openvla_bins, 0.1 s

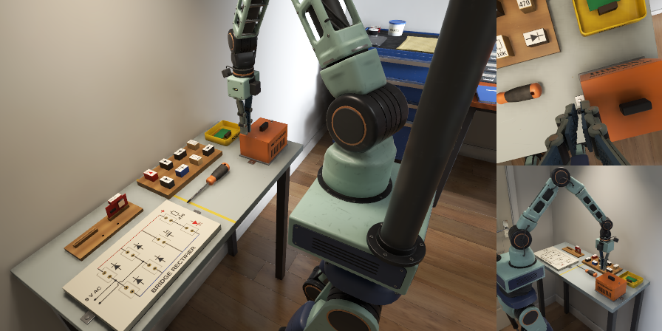R -9 -126 1062, 3 80 60, 53 -52 67, 8. Base. Camera 655, -4 -81 -59

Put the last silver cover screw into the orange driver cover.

132 125 131 128 128 128 10 128 128 128
